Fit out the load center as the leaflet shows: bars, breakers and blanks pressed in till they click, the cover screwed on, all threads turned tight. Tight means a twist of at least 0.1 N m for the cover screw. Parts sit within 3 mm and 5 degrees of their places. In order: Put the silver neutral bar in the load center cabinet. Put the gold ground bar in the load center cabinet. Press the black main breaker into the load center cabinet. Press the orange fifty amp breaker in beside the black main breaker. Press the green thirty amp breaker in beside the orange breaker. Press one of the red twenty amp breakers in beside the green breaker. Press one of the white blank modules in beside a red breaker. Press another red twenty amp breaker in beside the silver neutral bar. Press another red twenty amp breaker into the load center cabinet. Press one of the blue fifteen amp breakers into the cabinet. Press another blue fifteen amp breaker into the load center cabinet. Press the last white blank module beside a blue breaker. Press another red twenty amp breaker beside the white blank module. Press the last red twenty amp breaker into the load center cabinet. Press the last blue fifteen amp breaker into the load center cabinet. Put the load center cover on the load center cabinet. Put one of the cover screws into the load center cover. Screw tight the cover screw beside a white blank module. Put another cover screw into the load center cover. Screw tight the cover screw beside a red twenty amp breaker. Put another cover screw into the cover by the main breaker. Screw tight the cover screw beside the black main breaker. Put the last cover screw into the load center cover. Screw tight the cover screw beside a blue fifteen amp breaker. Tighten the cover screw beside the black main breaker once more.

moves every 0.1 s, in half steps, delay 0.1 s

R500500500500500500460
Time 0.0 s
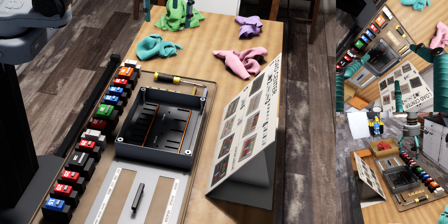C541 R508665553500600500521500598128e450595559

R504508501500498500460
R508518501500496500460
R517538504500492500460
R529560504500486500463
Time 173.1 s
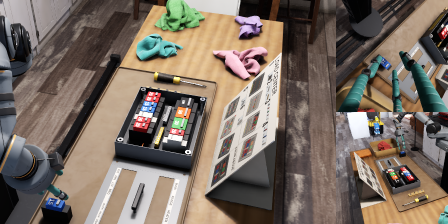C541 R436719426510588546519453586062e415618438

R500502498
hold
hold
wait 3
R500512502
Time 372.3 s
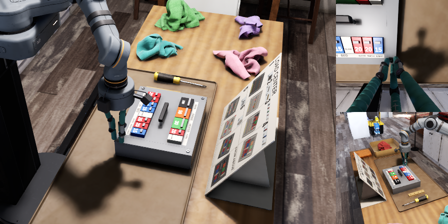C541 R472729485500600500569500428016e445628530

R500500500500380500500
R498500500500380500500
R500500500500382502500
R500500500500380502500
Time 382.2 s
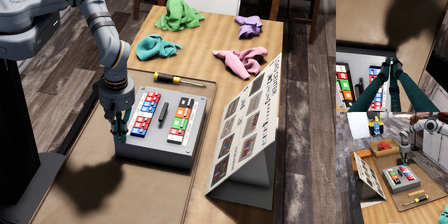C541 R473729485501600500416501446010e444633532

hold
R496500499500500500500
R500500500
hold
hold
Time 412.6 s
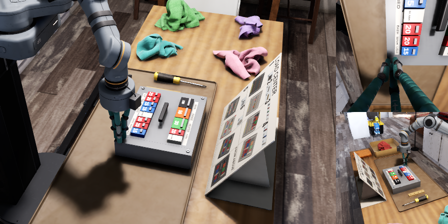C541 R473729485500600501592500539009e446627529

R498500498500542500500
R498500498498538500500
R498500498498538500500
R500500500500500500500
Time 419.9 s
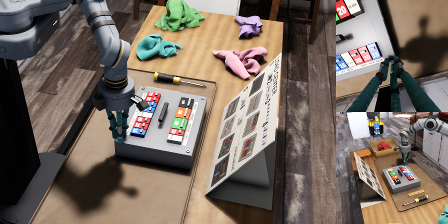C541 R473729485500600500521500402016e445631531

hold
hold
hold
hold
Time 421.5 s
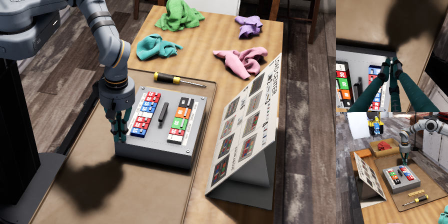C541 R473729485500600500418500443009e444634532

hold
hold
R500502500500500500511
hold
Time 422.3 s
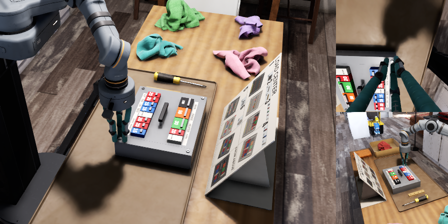C541 R473729485500600500415500447019e444634532

hold
hold
R500488500
R502472502
R513454508
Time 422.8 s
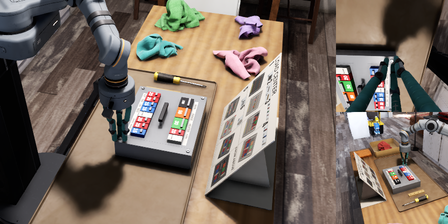C541 R473726486500600500415500447020e444632533

R523448519500498500500
R525460520500486500500
R525480520500470502500
R532492524502450502500
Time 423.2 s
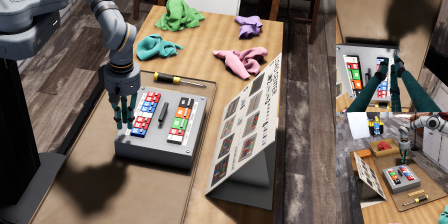C541 R478718490500600499421500438020e446627537

R541496528502432500500
R555498540500420500500
R567500555500414500500e535506531
R574500560500412500500e537504533
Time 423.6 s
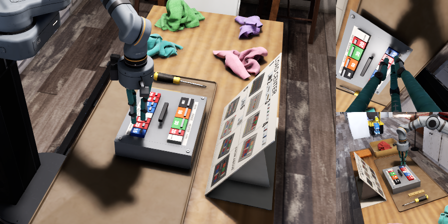C541 R487717497500600500460500408020e450626539

R575500558500412500500e539500531
R573500556500414500500e542502526
R575500558500414498500e542504526
R573500558500412498500e542508524
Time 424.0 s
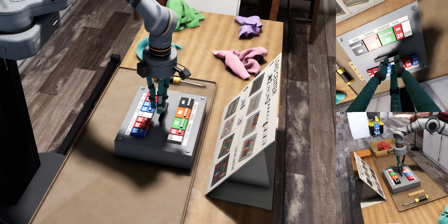C541 R505718511499600500532500405020e462627547

R573500558500412500500
R573500558500414500500
R573502556502412498500
R564502549502414498500
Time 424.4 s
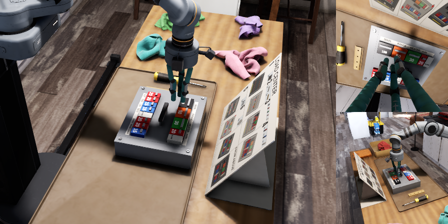C541 R519718523499600499579500439020e469629551

R555502540500416498500
R539502531500422498500
R530504524502432500500
R530506522502452500500
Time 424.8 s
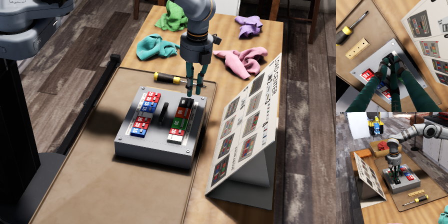C541 R530718532499600500600501501020e477631553

R532512524500474498500
R534522527500490498500
R532530528
R522528515
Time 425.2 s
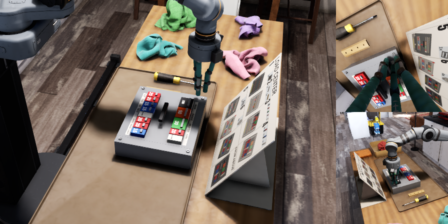C541 R537723538500600499599500513020e482638555

R509522505
R502510500
hold
hold
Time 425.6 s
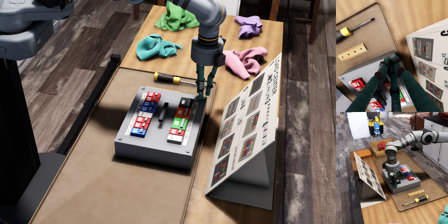C541 R538725538500600500599500513020e483640555

hold
hold
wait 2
R500506500
R502512500500498502500
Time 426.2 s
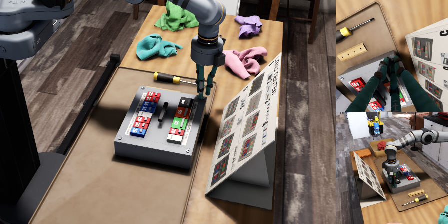C541 R538725538500600500599500513020e483640555

R502514500
R502512498500500500500
R500510500
R498506500
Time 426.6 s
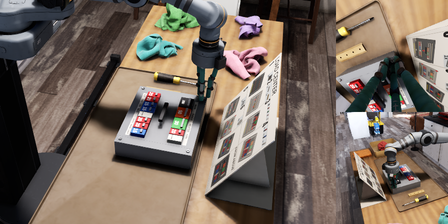C541 R538728538499600500599501513020e483642554

R500504500
R502502500500500500480
hold
hold
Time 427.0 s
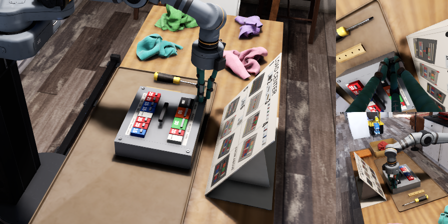C541 R538729538500600500599500513019e483643554

R498502500
hold
hold
hold
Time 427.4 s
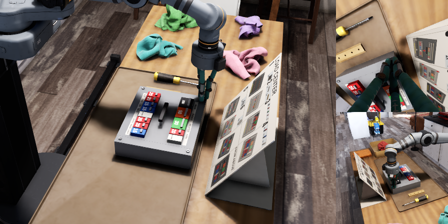C541 R538729538500600500599500513009e483643554

hold
hold
hold
R500500502502508500500
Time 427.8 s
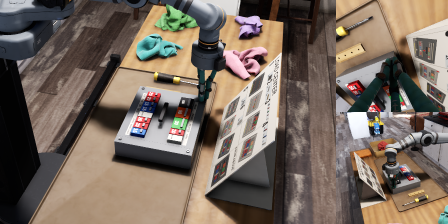C541 R538729538500600500599500513009e483643554

R500500502502546500500
R498500502500588500500e496520511
R498500502500608500500
R500500502500612500500
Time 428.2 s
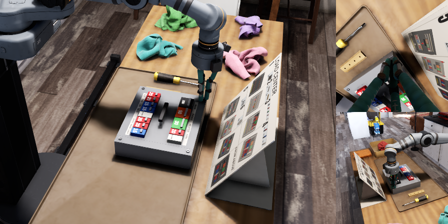C541 R538729538500600500596500471009e483646555

R500500502500614500500
R498500502500614500500
R498502502500612500500
R498502502500610500500
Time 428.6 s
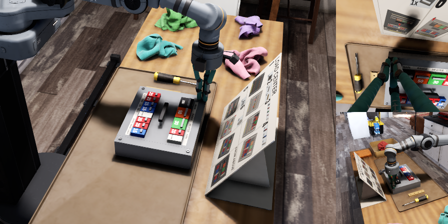C541 R538729538500600500550500414009e483649556

R498502502500612500500
R500500502500606500500
R498500502500566500500e502520502
R498500502502524500500
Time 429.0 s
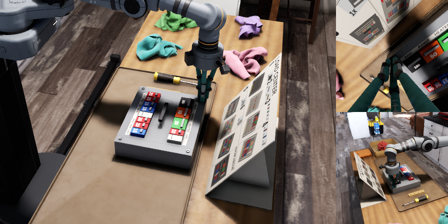C541 R539729538500600500472500404009e483653557

hold
hold
R500500500500500500500
hold
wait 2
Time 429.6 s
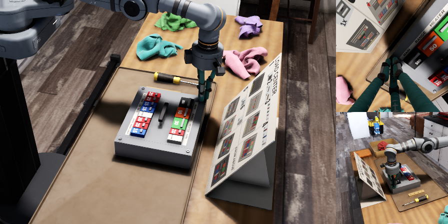C541 R538729538500600500462500408009e483654556

R500500500500500500511
R500500502
R498500502
hold
hold
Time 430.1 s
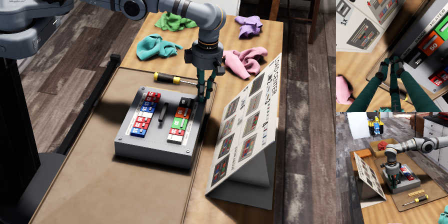C541 R538729538500600500462500408020e482654557

R500500498
hold
R500498500
hold
hold
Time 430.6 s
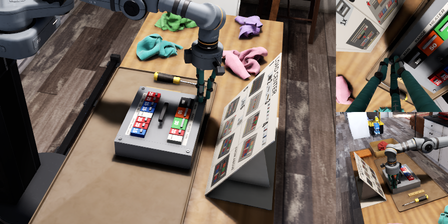C541 R538729538500600500462500408020e482654557

hold
R500490500
R500474500
R496452501
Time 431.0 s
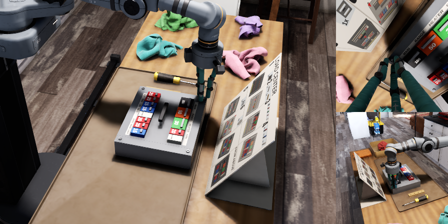C541 R538726538500600500462500408020e482652557

R490432501500500502540
R475420506
R461416510e471444521
R449422514e458448529
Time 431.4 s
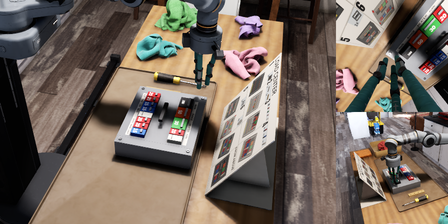C541 R534710539500600500462500408032e478641559

R446436514e454450529
R451448511e461452524
R461464508
R474476504
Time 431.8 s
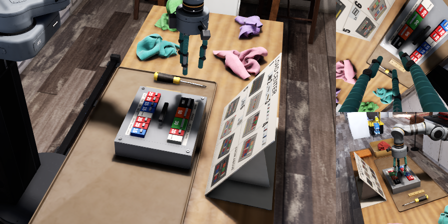C541 R523698541501600500462500408060e470631565

R484486502
hold
R498500502
hold
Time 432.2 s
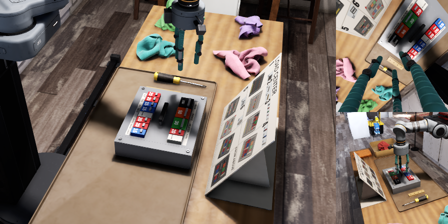C541 R521696542500600500462500408060e468630565

hold
hold
hold
hold
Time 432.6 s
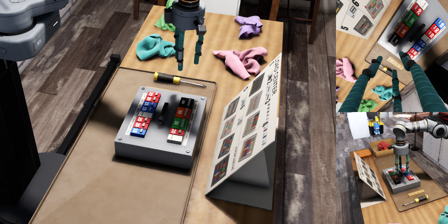C541 R521696542499600500462500408060e468630565

hold
hold
hold
hold
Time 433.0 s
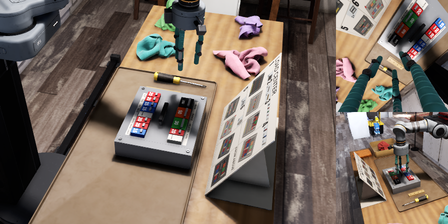C541 R521696542499600500462500408060e468630565

done
